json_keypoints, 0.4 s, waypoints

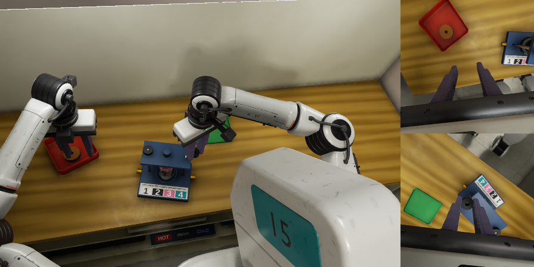R 451 34 198, -1 0 -100, -42 91 0, 25. L 495 345 197, 0 0 -100, -8 -100 0, 45. Camera 43 187 990, 50 -19 -85, -19 -98 11
{"right": {"points": [451.7, 34.1, 318.5, 460.5, 13.3, 198.4, 441.5, 54.5, 198.5]}, "left": {"points": [494.8, 344.6, 317.5, 492.6, 312.2, 197.4, 497.5, 377.4, 197.5]}}

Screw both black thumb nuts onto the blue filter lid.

{"right": {"points": [463.7, 53.6, 318.5, 470.5, 47.2, 198.4, 455.7, 60.6, 198.5]}, "left": {"points": [494.4, 345.8, 317.9, 492.2, 313.3, 197.8, 497.2, 378.4, 197.9]}}
